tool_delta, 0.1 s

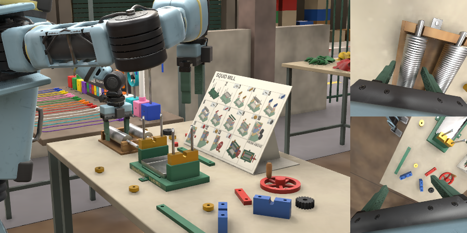R 38 226 1207, 0 100 0, 28 0 96, 110. L -228 504 1858, 0 100 1, 87 0 49, 66. Base. Camera 544, 0 23 97, 100 2 0

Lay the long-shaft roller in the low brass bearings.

R500500500 L500500500500500500463 B500500500
